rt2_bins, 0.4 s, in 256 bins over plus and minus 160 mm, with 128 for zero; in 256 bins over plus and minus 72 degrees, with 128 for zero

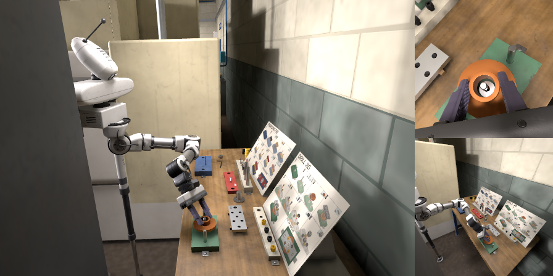R 738 -233 75, 58 -27 -77, -42 -91 0, 42. Camera 1011 -1083 699, -27 91 -32, 96 28 -3

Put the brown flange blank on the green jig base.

0 127 128 121 128 128 128 182
